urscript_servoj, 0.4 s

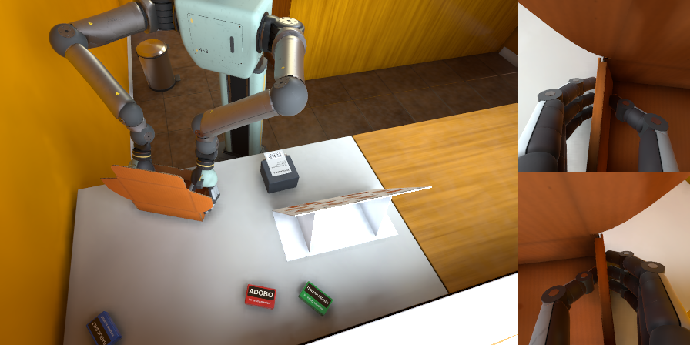R joints 98 28 -122 103 -45 -33 -117, 638 -113 817, 60 6 -80, 10 -100 0, 4, tips 0 -11 142, 23 10 145, 0 11 145, -23 11 144. L joints 99 20 -122 107 -62 -36 -84, 600 112 820, 58 8 -81, 18 -98 3, 14, tips 0 14 142, 23 -17 146, 0 -17 146, -23 -18 145. Torso joints 676. Base. Camera 987 419 1713, -55 -15 -82, -32 95 4
servoj([1.7047, 0.4807, -2.1302, 1.7990, -0.7870, -0.5835, -2.0365]) # right
rq_move(248) # right
set_thumb([0.000, -0.011, 0.142]) # right
set_index([0.023, 0.010, 0.145]) # right
set_middle([0.000, 0.011, 0.145]) # right
set_ring([-0.023, 0.011, 0.144]) # right
servoj([1.7334, 0.3469, -2.1325, 1.8627, -1.0754, -0.6263, -1.4707]) # left
rq_move(227) # left
set_thumb([0.000, 0.014, 0.142]) # left
set_index([0.023, -0.017, 0.146]) # left
set_middle([0.000, -0.017, 0.146]) # left
set_ring([-0.023, -0.018, 0.145]) # left
set_torso([0.676])
set_base([0.000, 0.000, 0.0000])

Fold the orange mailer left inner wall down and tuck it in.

servoj([1.7025, 0.4818, -2.1314, 1.7930, -0.7880, -0.5760, -2.0378]) # right
rq_move(255) # right
set_thumb([0.000, 0.010, 0.130]) # right
set_index([0.023, -0.001, 0.140]) # right
set_middle([0.000, 0.002, 0.142]) # right
set_ring([-0.023, -0.006, 0.135]) # right
servoj([1.7194, 0.5250, -2.1440, 1.9506, -0.8160, -0.6812, -1.6268]) # left
rq_move(255) # left
set_thumb([0.000, -0.006, 0.134]) # left
set_index([0.023, -0.003, 0.141]) # left
set_middle([0.000, -0.001, 0.140]) # left
set_ring([-0.023, -0.008, 0.141]) # left
